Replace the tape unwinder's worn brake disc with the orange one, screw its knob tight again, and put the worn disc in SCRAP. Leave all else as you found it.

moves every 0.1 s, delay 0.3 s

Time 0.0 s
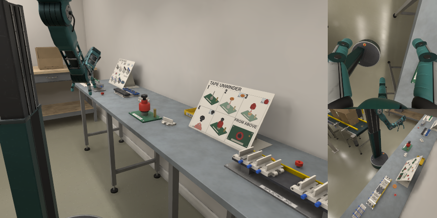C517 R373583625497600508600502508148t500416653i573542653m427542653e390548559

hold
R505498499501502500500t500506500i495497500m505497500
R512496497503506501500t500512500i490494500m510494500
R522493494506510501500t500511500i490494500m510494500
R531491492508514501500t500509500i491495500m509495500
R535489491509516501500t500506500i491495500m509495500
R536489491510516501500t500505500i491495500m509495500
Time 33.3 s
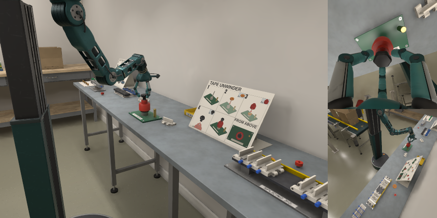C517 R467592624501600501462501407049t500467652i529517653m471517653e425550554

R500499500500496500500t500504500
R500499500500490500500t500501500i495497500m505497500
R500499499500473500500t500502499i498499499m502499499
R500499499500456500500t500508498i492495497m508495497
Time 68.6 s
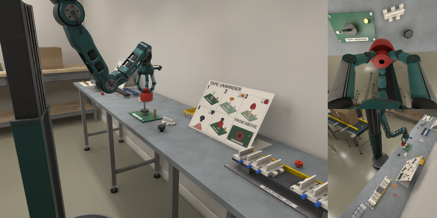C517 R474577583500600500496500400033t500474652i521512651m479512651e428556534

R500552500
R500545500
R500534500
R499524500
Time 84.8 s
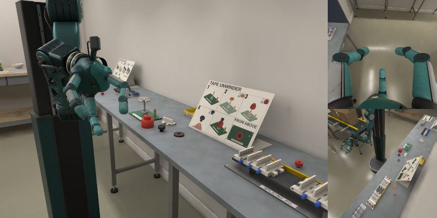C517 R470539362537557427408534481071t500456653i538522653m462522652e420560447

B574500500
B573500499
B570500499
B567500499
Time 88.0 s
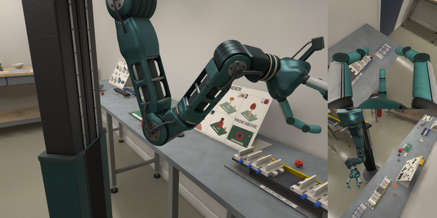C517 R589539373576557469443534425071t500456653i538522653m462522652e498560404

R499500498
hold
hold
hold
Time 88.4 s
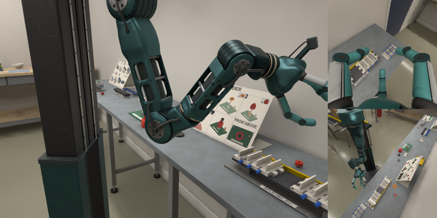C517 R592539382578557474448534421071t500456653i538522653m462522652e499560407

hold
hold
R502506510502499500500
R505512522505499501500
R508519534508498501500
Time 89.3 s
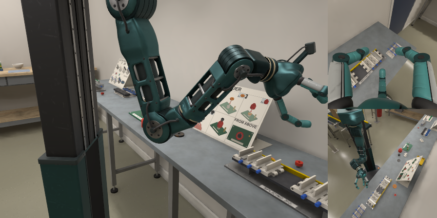C517 R594544390577560479449539423071t500456653i538522653m462522652e497561410

R510525547510498505500
R511524547509499507500
R511525548508500509500
R511524548507500510500
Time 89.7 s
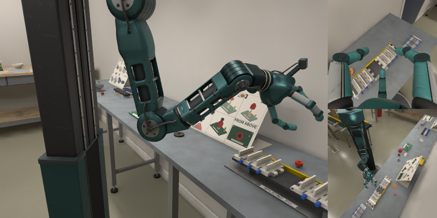C517 R598555409576564490450548428071t500456653i538522653m462522652e492562416

R510523548507500512500
R510522548506501514500
R510522549505502516500
R511521548504503517500
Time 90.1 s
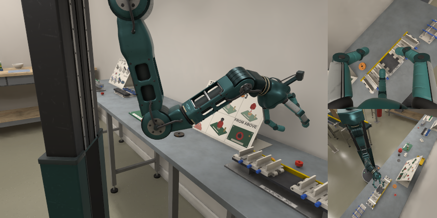C517 R602565429567574499444550434071t500456653i538522653m462522652e495562420

R510521546503503518500
R510520545502502518500
R509520545502502519500
R509524542502503519500
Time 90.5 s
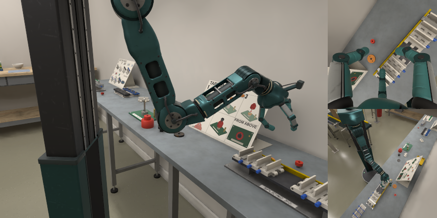C517 R606575449550587503432541439071t500456653i538522653m462522652e506559425

R508530537501503518500
R507538529500503517500
R506543521499503516500
R503539511498503512500
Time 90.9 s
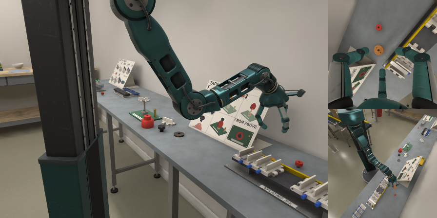C517 R609584468525597503421522442071t500456653i538522653m462522652e521551435

R501529504498502507500
R500516499
hold
R500501499
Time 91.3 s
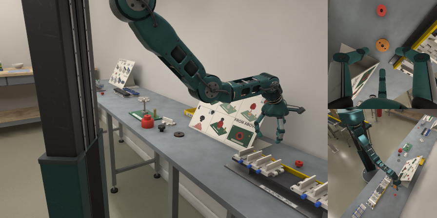C517 R611600477502600501416502446071t500456653i538522653m462522652e533540442

R500500500500500500500
hold
hold
R501501500
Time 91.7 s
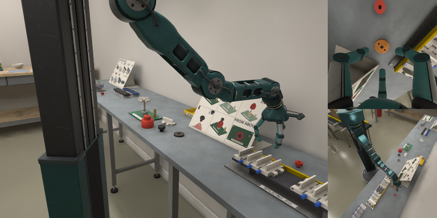C517 R611604477500600500416500446071t500456653i538522653m462522652e535538443

R500505500e500505500
R500513499e500514500
R499520499e499522500
R500523500e500523500
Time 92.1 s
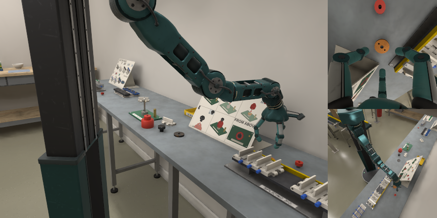C517 R611605477500600500416500446071t500456653i538522653m462522652e535537443

R501520501e500521500
R501512500e500514500
R500503500
hold
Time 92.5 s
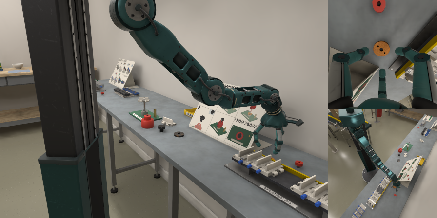C517 R611612477500600500416500447071t500456653i538522653m462522652e535544443

hold
hold
hold
R499508500t500503499i497498499m503498499
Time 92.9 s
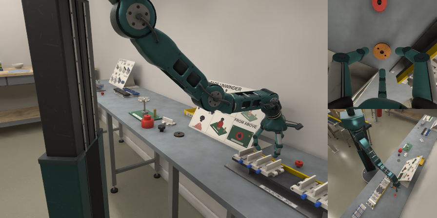C517 R611615477500600500416500446071t500456653i538522653m462522652e535548443

R498515501t500507498i492495498m508495498
R497520501t500503500i497498500m503498500
R499520501t500499501i502501501m498501501
R500519500t500497501
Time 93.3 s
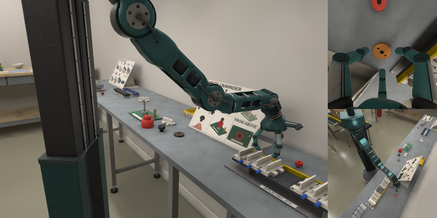C517 R611616477500600500416500447070t500456653i537522652m463522652e535548443

R500514500
R500507499
hold
hold
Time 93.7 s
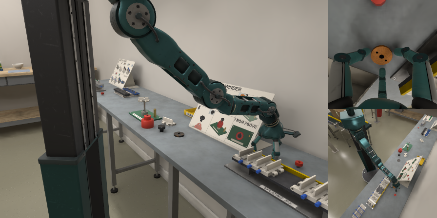C517 R610624477500600500416499446066t500458653i535520652m464521652e537546444

Rt500503500i498499500m502499500
Rt500509500i496498500m507496500
Rt500507500m509495500
Rt500505500i496497500m504498500
Rt500504500i496497500m504498500
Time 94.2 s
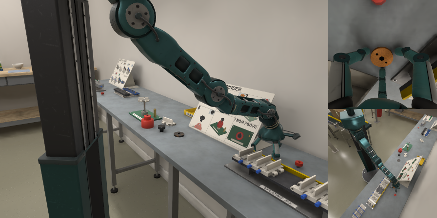C517 R610625477500600500416500447067t500458653i536521652m464521652e538545445

Rt500501500i496497500m499500500
R499503500i499499500
Rt500510497i488493496m512493496
Rt500520493i476486490m525486490
Rt500528488i468481483m533481483
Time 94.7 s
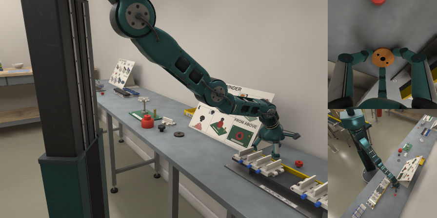C517 R610625477500600500416500447055t500465653i532518653m469518652e538545444

Ri469482484
Rt500526489
Rm531482484
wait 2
R499500499e499499500
R499493499e499492500
R499484500e499484499
R500476500e499480499
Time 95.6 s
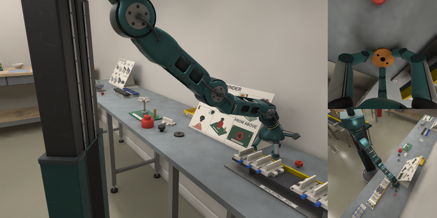C517 R610625477500600500416500446051t500468652i530517652m471517652e538545445

R499476500e498480499
R500481499e501478500
R500489500e502484501
Re501493500
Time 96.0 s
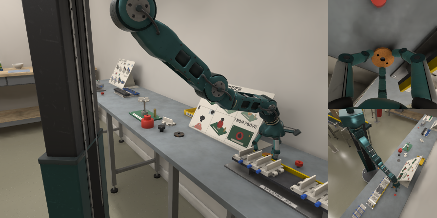C517 R610620477500600500416500446051t500468652i530517652m471517652e538540444

hold
hold
hold
R499488499
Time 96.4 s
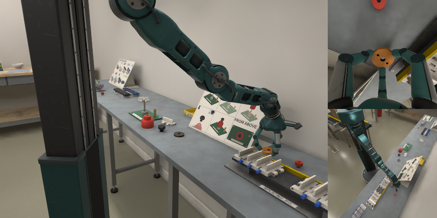C517 R610615477500600500416500446051t500468652i530517652m471517652e538533445

R500474500500499500500
R500459500500497499500
R498451501500495499500
R492452502500491497500
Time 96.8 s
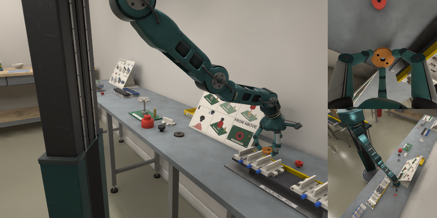C517 R610613477500600500416500446051t500468652i530517652m471517652e537535444

R487460505499487495500
R482475507498484493500
R481486508499483492500
R481492508499483491500
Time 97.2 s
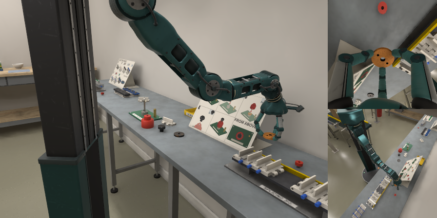C517 R609595478503600500420502441050t500468652i530517652m471517652e532540442

R482492507499483491500
R482493507499483491500
R481493507499483492500
R481493507499483492500
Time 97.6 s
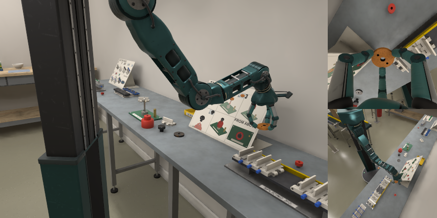C517 R602587480515599500436510424050t500468652i530517652m471517652e523547440

R482492507499483491500
R482493507499483491500
R482493507499484491500
R482493507499484491500
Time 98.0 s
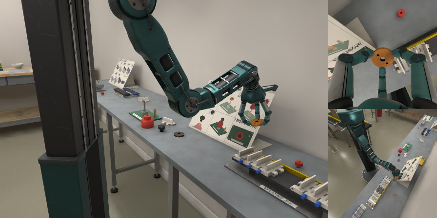C517 R595584483527596504458515410050t500468652i530517652m471517652e515552438

R482492507499483492500
R482493506499483492500
R482493506499483491500
R482493507499483491500
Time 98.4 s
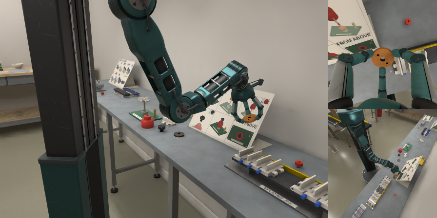C517 R588581487538592510483518403050t500468652i530517652m471517652e508556436

R482492507499483491500
R482493506499483492500
R482493506499483492500
R483493506499483491500
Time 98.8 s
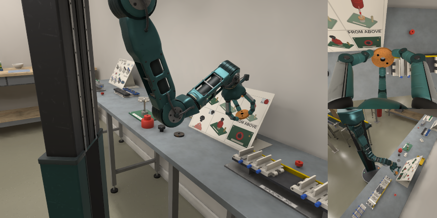C517 R580578489546587519509517402050t500468652i530517652m471517652e502559433

R482493507499483491500i469484484m531481483
R482493507499483491500i469484484m531481483
R482492507499483491500i469484484m531481483
R483492506499484492500i469484484m531481483
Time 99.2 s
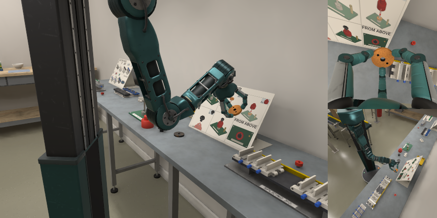C517 R573574492551581530534513407050t500468652i530517652m471517652e498560431

R484493506499484492500i469484484m531481483
R487495505499487493500i469484484m531481483
R490496504499491495500i469484484m531481483
R495498502500495498500i469484485m531481483
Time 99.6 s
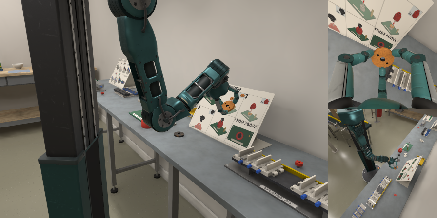C517 R566571496553574541557505418050t500467652i530517652m471517652e495561429

Ri469484485m531481483
Ri469484484m531481483
Ri469484484m531481483
Ri469484484m531481483
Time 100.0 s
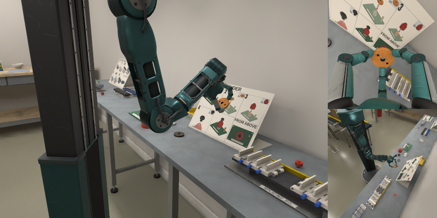C517 R561569497552571548568500427050t500467652i530517652m471517652e493561429

Ri469484485m531480483
Ri469484485m531480483 B500500498
Ri469484485m531480483 B500500490
Ri469484484m531480483 B500500479
R501499499i469484484m531480483 B500500466
Ri469484485m531480483 B500500456
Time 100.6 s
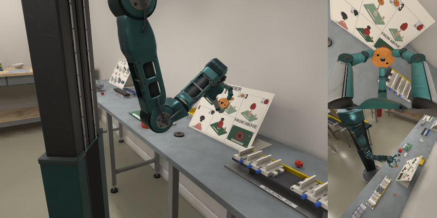C517 R561569497552571548568500427050t500467652i530517652m471517652e493561429

Ri469484485m531480483 B500500446
R500500499i469484485m531480483 B500500437
R500500499i469484485m531480483 B500500430
Ri469484485m531480483 B500500424
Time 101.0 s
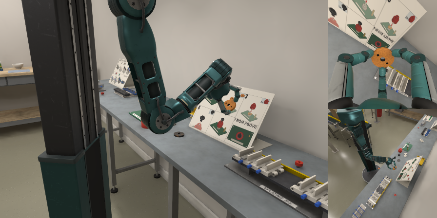C517 R568569488556571544562500421050t500467652i530517652m471517652e494561426

Ri469484485m531480483 B500500420
R500500499i469484485m531480483 B500500417
Ri469484485m531480483 B500500416
Ri469484485m531480483 B500500417
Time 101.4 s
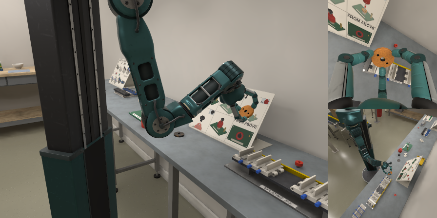C517 R579569466563571532545500411050t500467652i530517652m471517652e494561418

Ri469484485m531480483 B500500419
Ri469484485m531480483 B500500423
Ri469484485m531480483 B500500429
Ri469484485m531480483 B500500436
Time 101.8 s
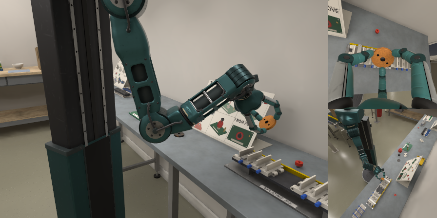C517 R586569435569571516523500403050t500467652i530517652m471517652e493561410

R500500501i469484485m531480483 B500500444
Ri469484485m531480483 B500500454
Ri469484485m531480483 B500500464
R500500501i469484485m531480483 B500500475
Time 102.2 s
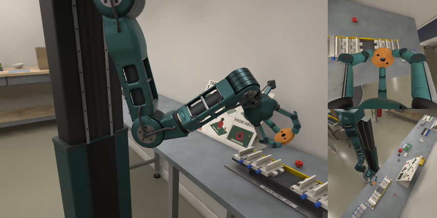C517 R586569409571571502502500400050t500467652i530517652m471517652e490561403

Ri469484485m531480483 B500500487
R500499502i469484485m531480483 B497500497
Ri469484485m531480483 B490500501
Ri469484485m531480483 B480500501
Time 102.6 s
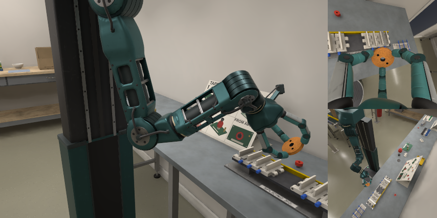C517 R584569395570571494491500400050t500467652i530517652m471517652e487561400

R498499502i469484485m531480483 B469500501
Ri469485485m531480483 B460500500
Ri469485485m531480483 B451500500
Ri469485485m531480483 B443500500
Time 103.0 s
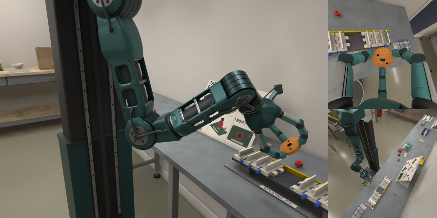C517 R582570397570571494491501400050t500467652i530517652m471517652e485561403

Ri469485485m531480483 B437500501
Ri469485485m531480483 B433500501
Ri469485485m531480483 B429500501
Ri469485485m531480483 B427500500
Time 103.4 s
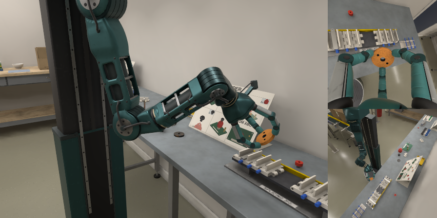C517 R569569413570571494491500400050t500467652i530517652m471517652e473561418

Ri469485485m531480483 B427500500
Ri469485485m531480483 B430500500
Ri469485485m531479483 B433500501
Ri469485485m531479483 B437500501
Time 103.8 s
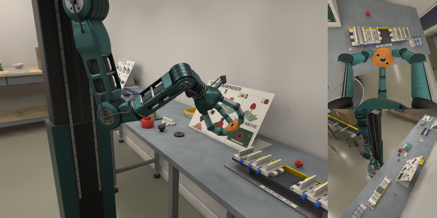C517 R552569435570571494491500400050t500467652i530517652m471517652e455561440

Ri469485485m531479482 B443500500
Ri469485485m531479482 B450500500
Ri469485485m531479482 B459500500
Ri469485485m531479482 B469500500
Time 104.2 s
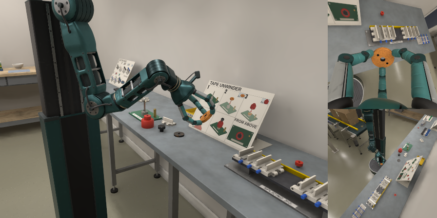C517 R534569458570571494491500400050t500467652i530517652m471517652e438561462

Ri469485485m531479482 B479500500
Ri469485485m531479482 B489500500
Ri469485485m531479482 B497500503
Ri469485485m531479482 B501500509
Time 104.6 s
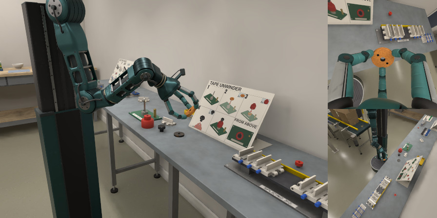C517 R523569472571571494491500400050t500467652i530517652m471517652e427561476

Ri469485485m531479482 B501500518
Ri469485485m531479482 B500500527
Ri469485485m531479482 B500500535
Ri469485485m531479482 B500500543
